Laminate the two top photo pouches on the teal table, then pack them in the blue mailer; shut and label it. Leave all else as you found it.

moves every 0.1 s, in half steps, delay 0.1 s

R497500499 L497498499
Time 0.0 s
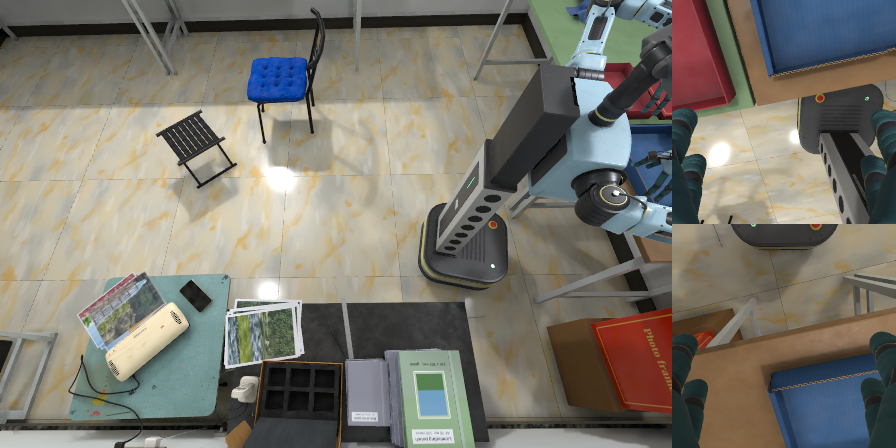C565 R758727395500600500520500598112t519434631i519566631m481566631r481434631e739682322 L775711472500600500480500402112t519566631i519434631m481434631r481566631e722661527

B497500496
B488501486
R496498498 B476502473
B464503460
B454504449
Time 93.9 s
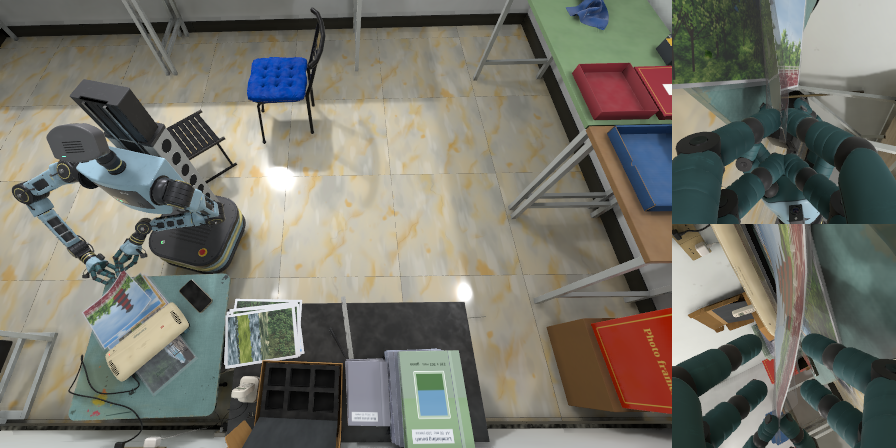C565 R238853346578520441510590543020t518481629i519516629m481517628r481483629e169787423 L249844360445542428475409467000t519504632i519491631m481495632r481505632e352829420

R524500479503500501500
hold
hold
hold
hold
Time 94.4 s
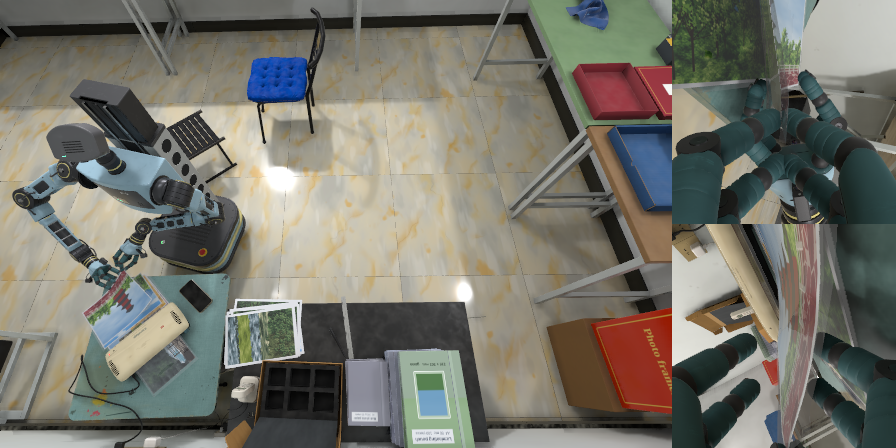C565 R242853342578520441510589545035t518474631i519525631m481525631r481474631e170788421 L249844360445542428475409467000t519504632i519491631m481495632r481505632e352829420

hold
R498500497497500502500t500506500i500495500m500495500r500505500 L501500502498500501500
R493500493494500506500 L502504503495500503500
R486500486488500511500t500506500i500495500m500495500r500505500 L502508503490500507500
R478498478483500514500t500501500i500498500m500498500e499494488 L502512506485500510500
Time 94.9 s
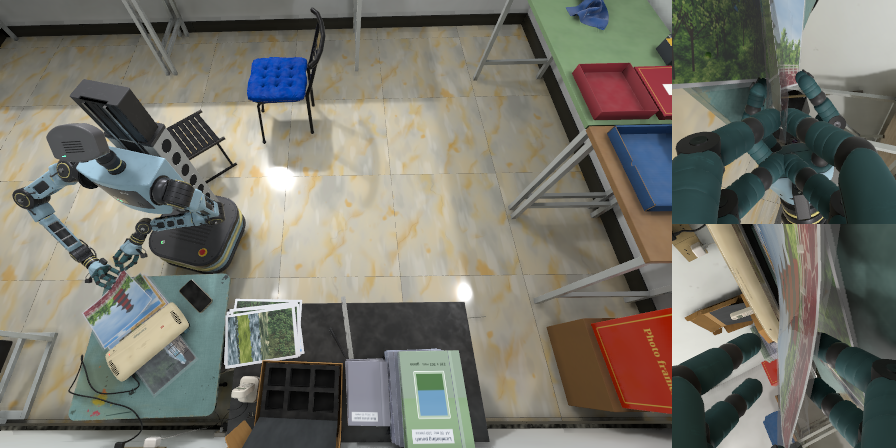C565 R241853342578521441509590543026t518479631i519522631m481522631r481478631e170788421 L249844360445540427476408468000t519504632i519491631m481495632r481505632e353829421

R475498473479500516500t500506498i500491497m500491497r500509497 L503516508483500514500
R474498472477500520500t500501500i500498500m500498500r500503500 L504518509481500515500
R471498471477500520500t500505499i500492498m500493498r500507498 L503518508479500516500
R473498474478500517500t500499501i500502501m500501501r500499501 L503518508481500515500
R478498478481502515500i500502501r500498501 L503514508484502513500
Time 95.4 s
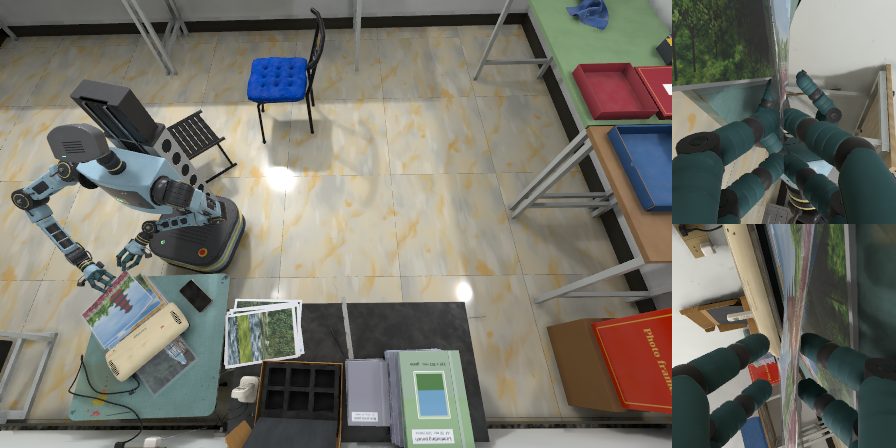C565 R235853336575521438497596529015t518484631i519515630m481516630r481485630e170787419 L249847361442525423485403480000t519504632i519491632m481495632r481505632e356829421

R486498486488502511500 L502510506489502509500
R492498491493502507500
L499502503497500502500
R499500498498500501500 L501500502
hold
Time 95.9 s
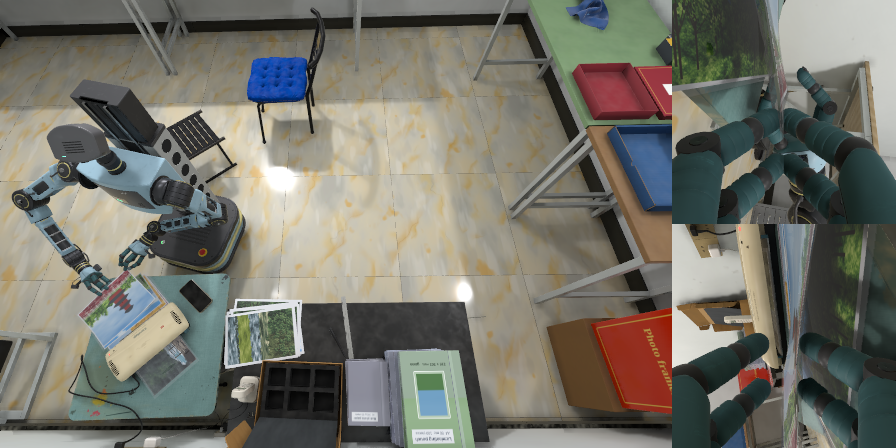C565 R233853333574521436491597522019t518482631i519518631m481517631r481482631e170788419 L249849362440518422489402486000t519504632i519491632m481495632r481505632e357829419

hold
hold
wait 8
Rt500506500i500495500m500495500r500505500
hold
Rt500506500i500495500r500505500
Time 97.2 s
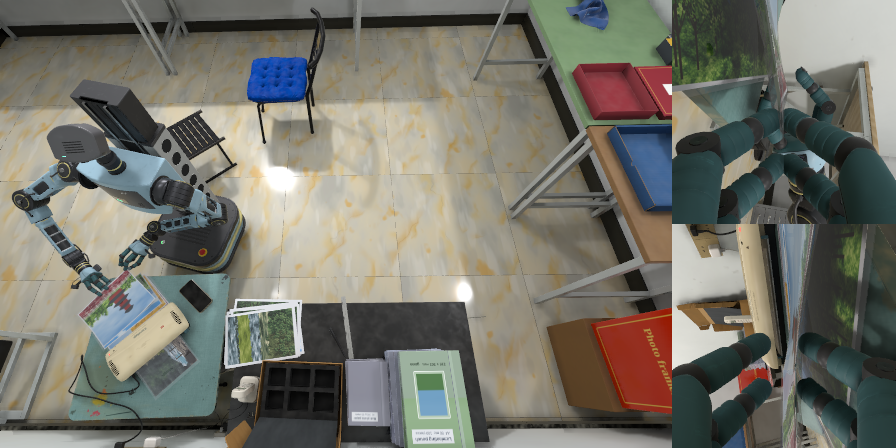C565 R233853333574521436491597522012t518487631i519515631m481515631r481485631e170788418 L249849362440518422489402486000t519504632i519491632m481495632r481505632e357829419

Rt500506500i500495500m500495500r500505500
Rt500506500i500495500m500495500r500505500
Rt500506500i500495500m500495500r500505500
Rt500506500i500494500m500495500r500505500
Rt500506500i500494500m500495500r500505500
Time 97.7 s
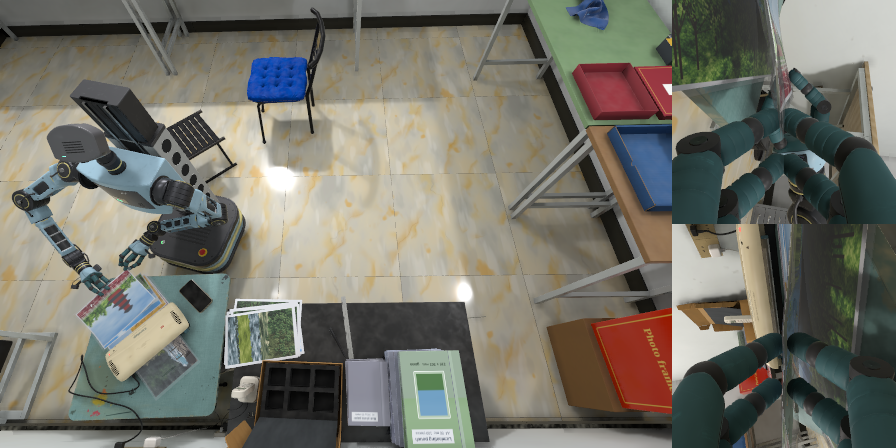C565 R233853333574521436491597522000t518494632i519510632m481509631r481492631e170788418 L249849362440518422489402486000t519504632i519491632m481495632r481505632e357829419

Rt500506499i500493499m500494500r500505500
Rt500503498i500497498m500493499r500506499
Rm500494499r500507499
Rt500511495i500485493m500487494r500512494
Rt500520490i500471485m500474485r500525485
Rt500527483i500461473m500463472r500536473
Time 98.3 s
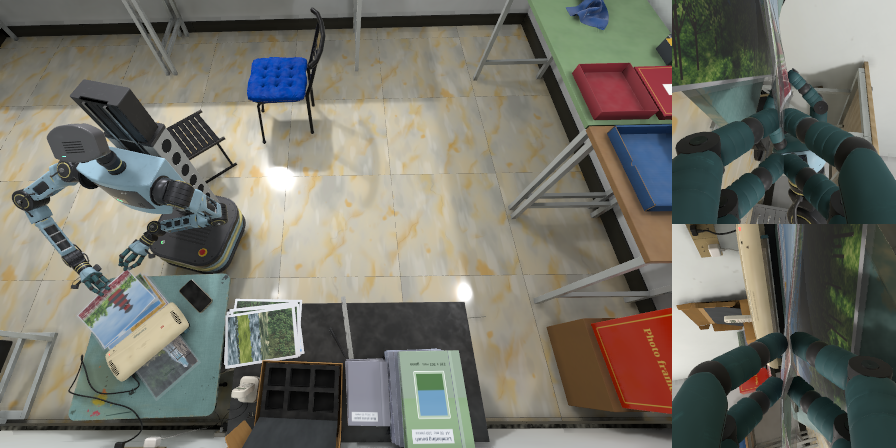C565 R233853333574521436491597522000t518496632i519511632m481508633r481493633e170788418 L249849362440517422489402486000t519504632i519491632m481495632r481505632e357829419

Rt500528482i500459471m500462471r500537472
R502498499
hold
hold
hold
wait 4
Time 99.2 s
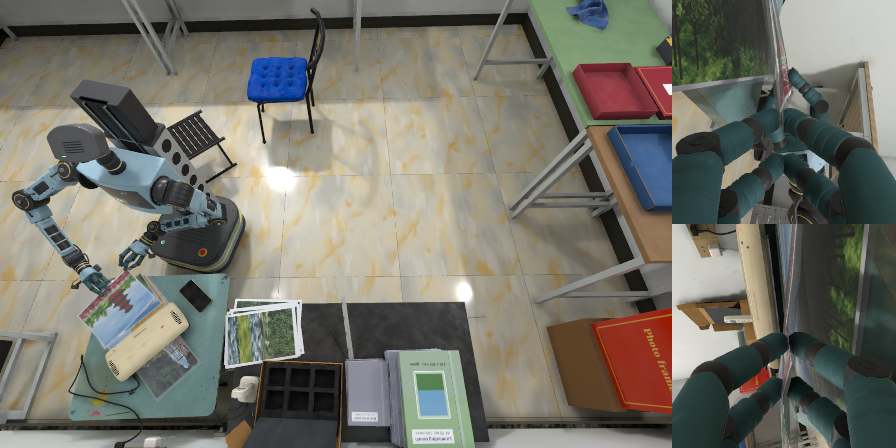C565 R233853333574521436491597522000t518496632i519510632m481508633r481494632e170788418 L249849362440517422489402486000t519504632i519491632m481495632r481505632e357829419

hold
Lt500474483i500536475m500536473r500465473
Lt500486490i500524485m500522484r500478484
Lt500505497i500502496m500499496r500501496
Lt500514499i500489499m500485499r500515499
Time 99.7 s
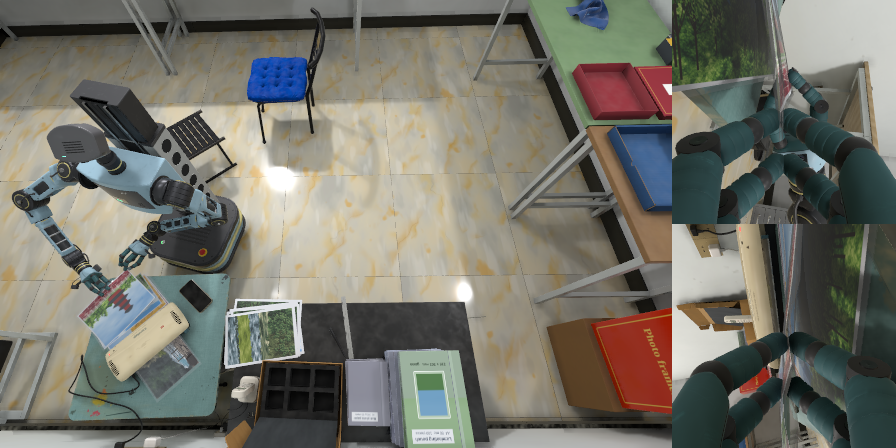C565 R233853333574521436492597522000t518496632i519510632m481508633r481494632e170788418 L249849362440517422489402486000t519505632i519491631m481495632r481505631e357829419

Lt500516500i500487500m500485500r500515500
Li500487502
Lt500505501i500495501
hold
Lt500499500
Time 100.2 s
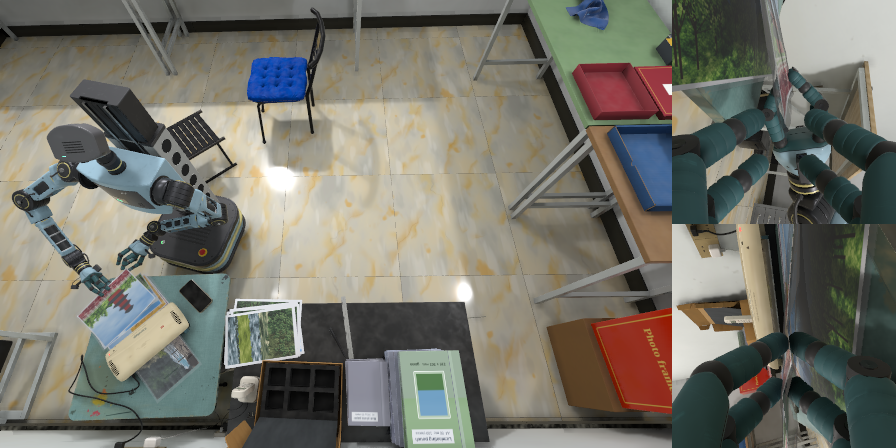C565 R233853333574521436491597522000t518496632i519510632m481508633r481494632e170788418 L249849362440517422489402486026t519521632i519479631m481480631r481520631e357829419

L501500502
L504500507
L513500516
L520498527
L530498538
R501496502 L535496542
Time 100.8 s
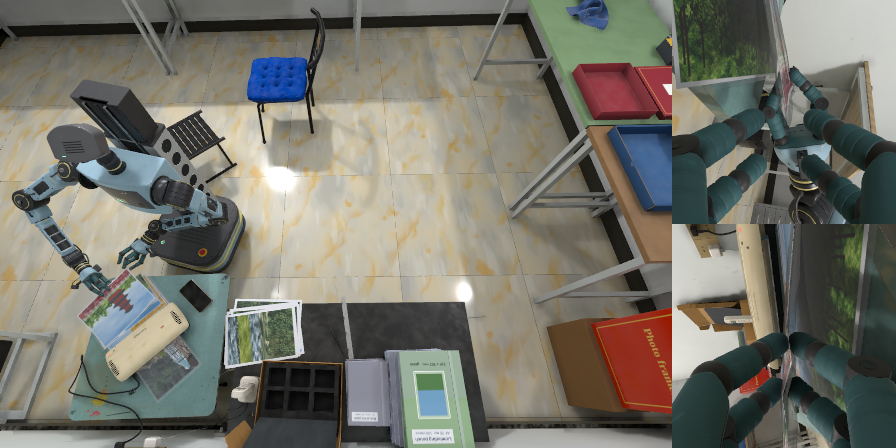C565 R233853333574521436492597522000t518496632i519510632m481508633r481494632e170788418 L251849365440518422489402486025t519521631i519479631m481480631r481521631e360828421

R499486503497500499500 L539494537502498499500
R498472504492500498500 L540488524505494497500e532484529
R492452506485500496500 L543482507507492496500e527482530
R488436508479502494500 L543478493508490494500
R487422509477502494500 L545474485510488493500
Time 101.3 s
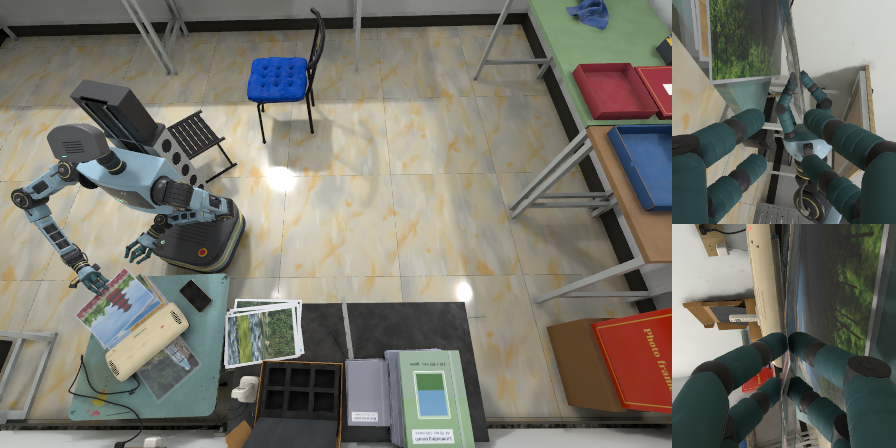C565 R232846334574515434493599515000t518496632i519510632m481508633r481494632e169786421 L260847370443522421487402482025t519521631i519479631m481480631r481521631e366825426

R485422510477506494500 L544474480510488493500
R485434510481514496500 L542472480510488493500
R486450507484524498500 L535474477510488493500
R487468506489534502500 L524476475508488494500
R489484505494542506500 L515478471507488496500
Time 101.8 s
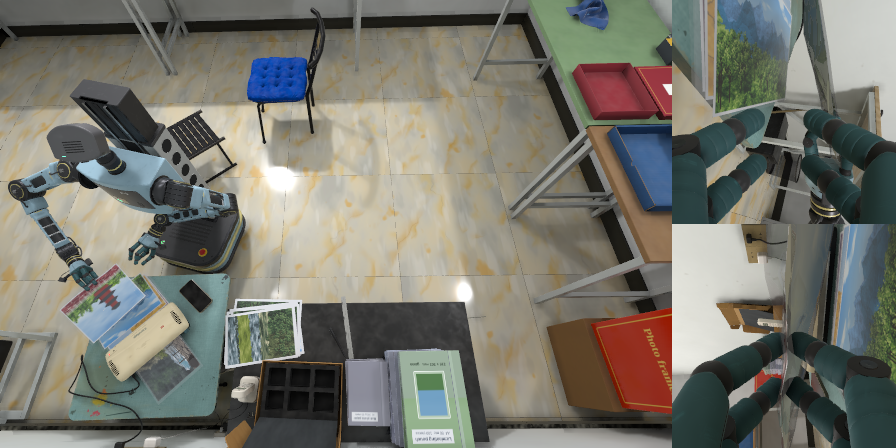C565 R228834335567505426496600504000t518496632i519510632m481508633r481494632e166783430 L268842366450530418485405474025t519521631i519479631m481480631r481521631e369823429

R489492505496546508500 L507480471505490497500
R490496507498548508500 L505480471505492497500
R490498507498548508500 L501480468505490497500
R489500505498548508500 L501480468506490498500
R489500505498548508500 L498480468506490498500
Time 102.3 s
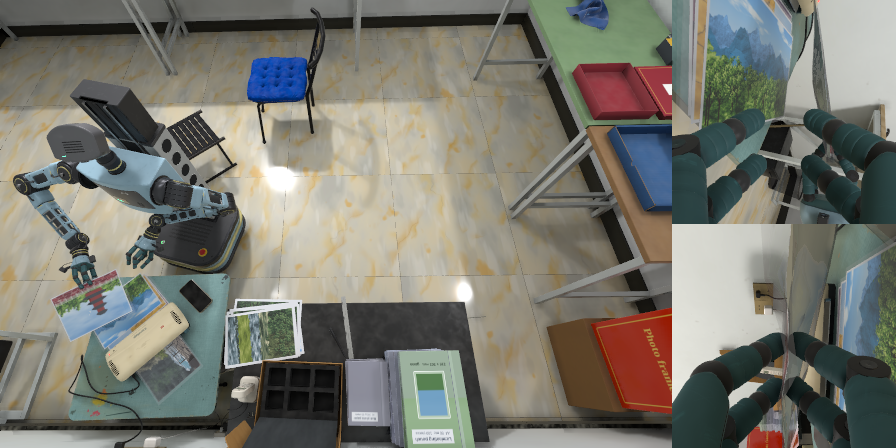C565 R225832336540506408492600503000t518496632i519510632m481508633r481494632e167785437 L269838359457535417484406469025t519521631i519479631m481480631r481521631e364824430

R488500503498550508500 L501480468504492499500
R489500502500550507500 L501480468503492498500
R489500502500550507500 L501480468505492497500
R489498502500550507500e521542477 L499480469505490497500
R491498504499550510500 L499480469506490498500
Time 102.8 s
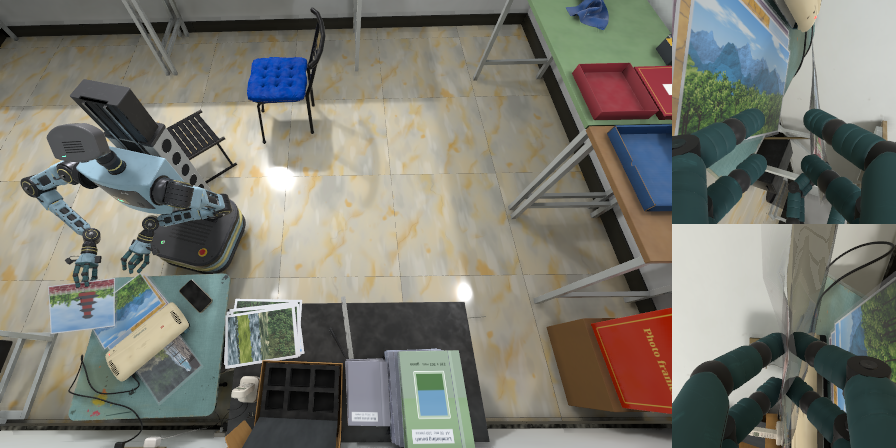C565 R222832336506506400489599506000t518496632i519510632m481508633r481494632e170793436 L269834353463539415484408465025t519521631i519479631m481480631r481521631e358826429

R489498502499550510500 L499480469506490498500
R489498502498550508500 L501480468504492499500
R491496501498548508500 L499482469504492499500
R491496501497544507500 L500482474503494498500
R494496502499536506500 L500486478503494498500
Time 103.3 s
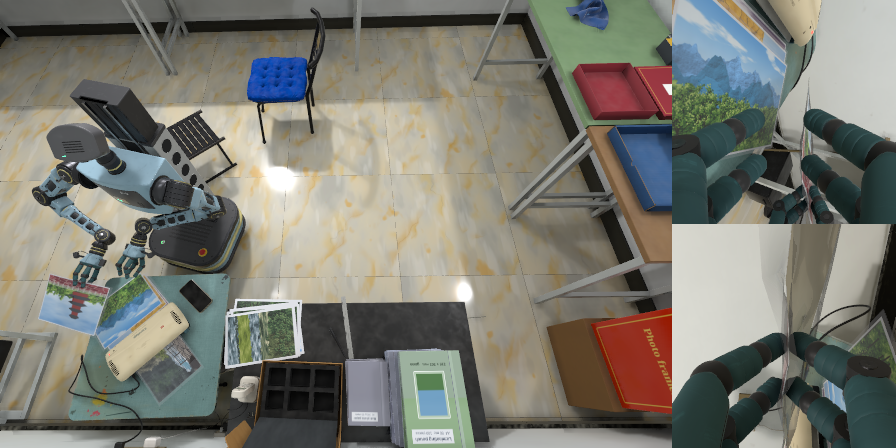C565 R219832336472506404485598510000t518496632i519510632m481508633r481494632e177803430 L269831346469542415486409460025t519521631i519479631m481480631r481521631e351828427

R496498501498526504500 L502490484
R498498501
L501496497500498500500
hold
hold
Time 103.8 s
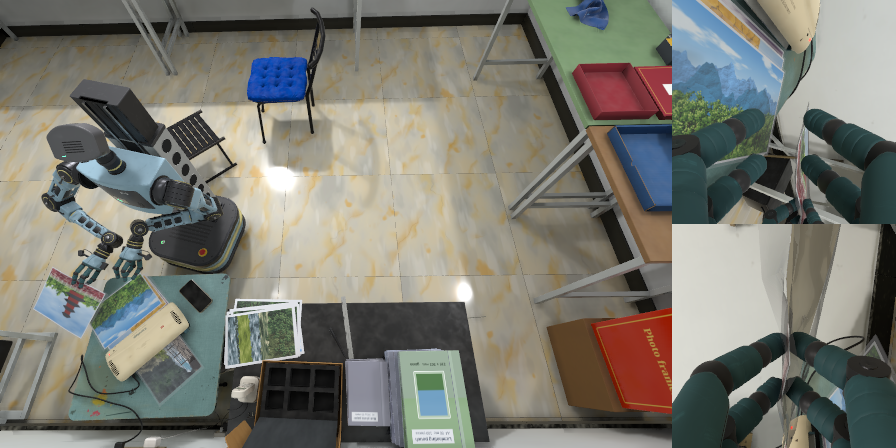C565 R217832336458504409485598512000t518496632i519510632m481508632r481494632e180807428 L269829343472544415486410459025t519521631i519479631m481480631r481521631e348828426

hold
hold
hold
hold
B500502499
B498510495
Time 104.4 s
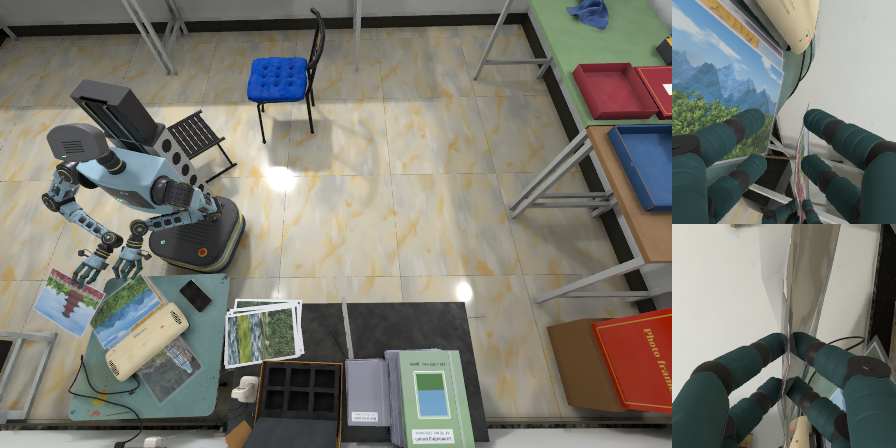C565 R217832336458504409485598511000t518496632i519510632m481508632r481494632e181807428 L269829343472544415486410459025t519521631i519479631m481480631r481521631e348828426

L503500501 B495523489
B493536484
B492547479
B490555475
B489559472
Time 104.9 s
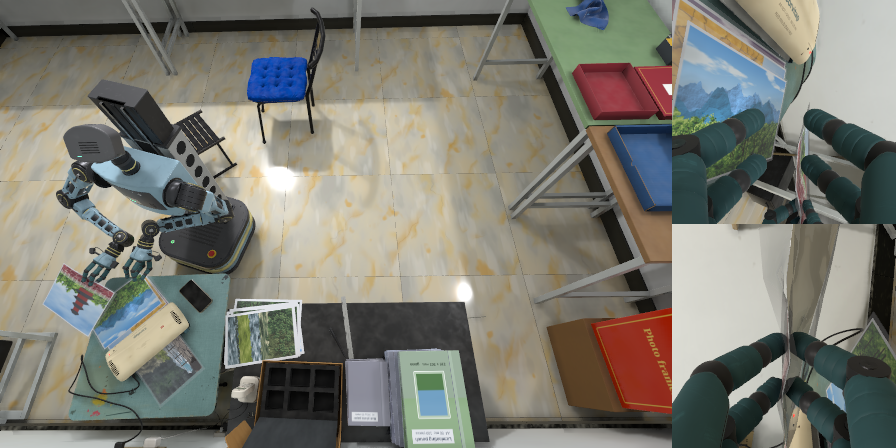C565 R234832340451504413486598513000t518496632i519510632m481508632r481494632e201807433 L286829343465544417483410460025t519521631i519479631m481480631r481521631e369828420

B490560472
B490557474
B491551476
B492542480
B494531485
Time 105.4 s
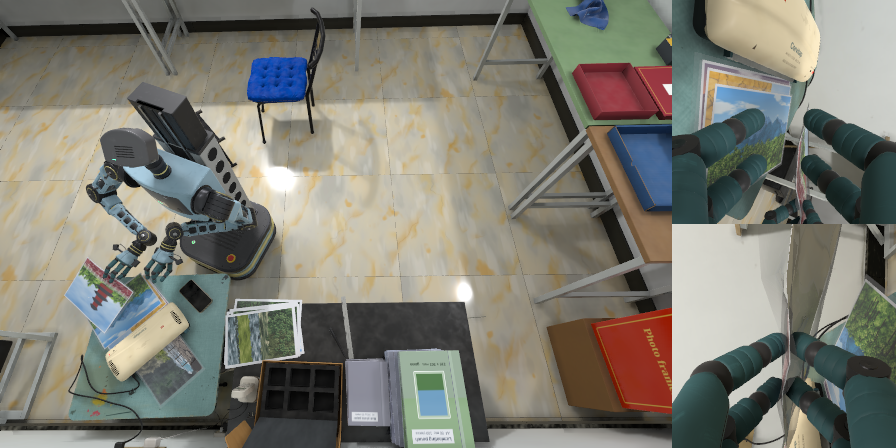C565 R253832343444504417487598514000t518496632i519510632m481508632r481494632e231807439 L305829342458544420480410461025t519521631i519479631m481480631r481521631e396828410

B497519492
hold
hold
hold
hold
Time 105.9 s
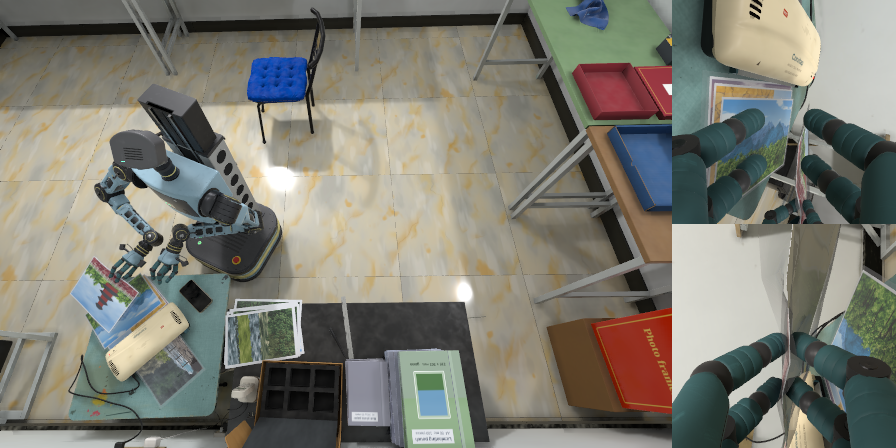C565 R256832343443504418487598514000t518496632i519510632m481508632r481494632e235807440 L308829341457544421479410462025t519521631i519479631m481480631r481521631e400828408

hold
hold
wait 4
Le507506474
Le510510453
R503500501 Le511510447
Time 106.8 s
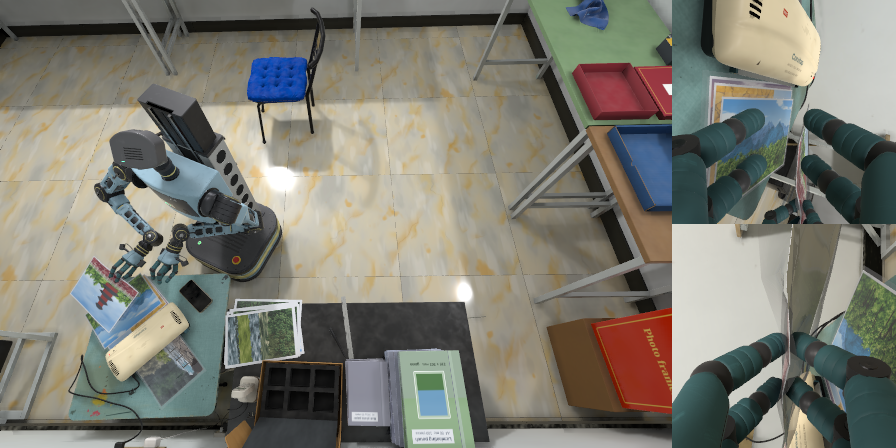C565 R256832343443504418487598514000t518496632i519510632m481508632r481494632e235807440 L308829341457544421479410462025t519521631i519479631m481480631r481521631e401829405

R504504499499500503500 L502498499
R505510497499500506500 L500494500502500499500
R508520494498498508500 L501492502502498499500
R512528492498498508500 L501488502502498499500
R516532492499498510500 L500486500503496501500
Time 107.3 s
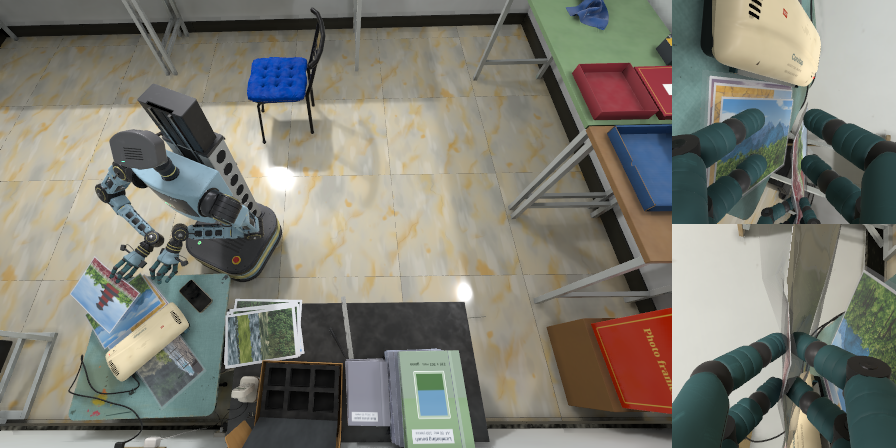C565 R257834342443502418484598513000t518496632i519510632m481508632r481494632e237809438 L308829341458544421479410461025t519521631i519479631m481480631r481521631e401830401

R516532492498498511500 L502486499504496499500
R516532492498498511500 L502486499
R514528493499498510500 L501488502502498499500
R511522495500498507500 L501490502502498499500
R508514497499498506500 L501492502
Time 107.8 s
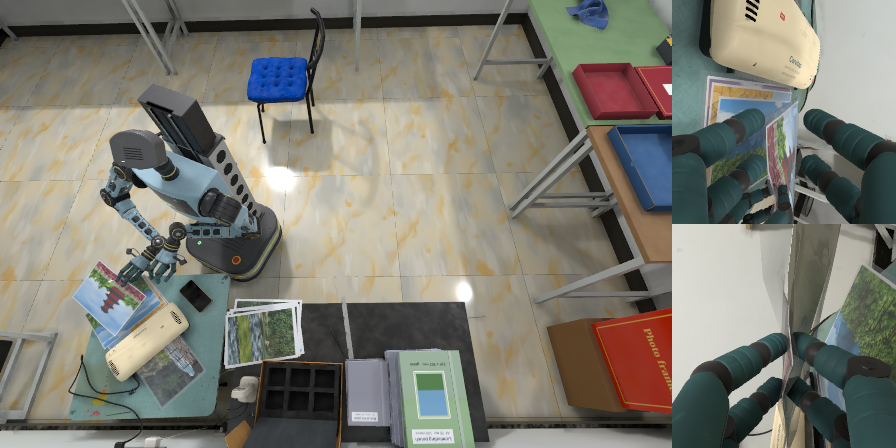C565 R260841341444497417477597512000t518496632i519510632m481508632r481494632e241813436 L308826341460546421479411459025t519521631i519479631m481480631r481521631e398830402

R503508498
hold
hold
hold
hold
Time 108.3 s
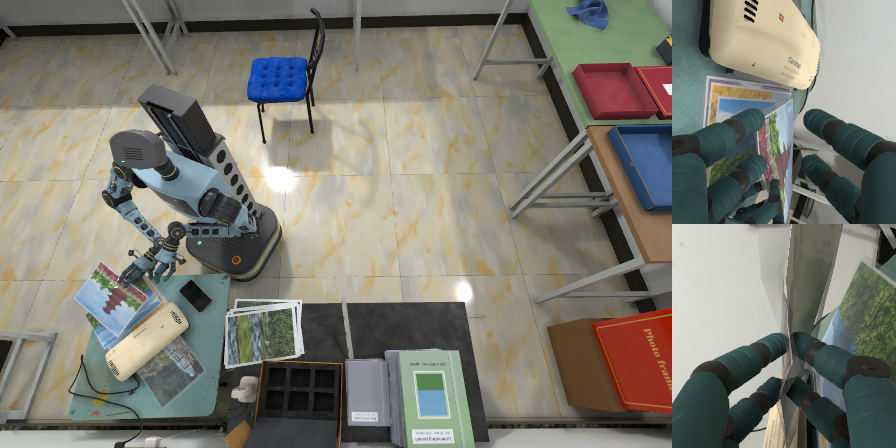C565 R260842340445496417475596511000t518496632i519510632m481508632r481494632e242813435 L308825341460547421479412458025t519521631i519479631m481480631r481521631e398830402

hold
R503496501
R503496498
R507496496
R509494492
R511492491
R511492491
R510496493
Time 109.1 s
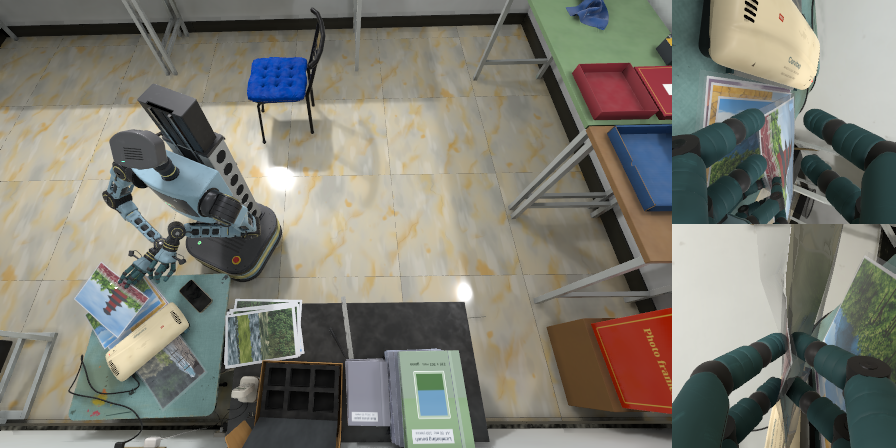C565 R261841339445495417475596511000t518496632i519510632m481508632r481494632e242814434 L308825341460547421479412458025t519521631i519479631m481480631r481521631e398830402

R508500494
R507506496
R505510497
R503514498
R503514498
